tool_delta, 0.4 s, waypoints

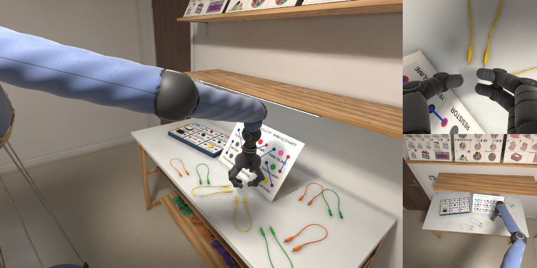R 208 629 791, 0 100 1, -100 0 5, 21, tips 0 -23 158, 15 21 160, -15 21 160. Base. Camera 691, 1 42 91, 100 -1 0

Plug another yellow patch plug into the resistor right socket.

R510489500500501503499t500500501i500500500m500500499 B500500500
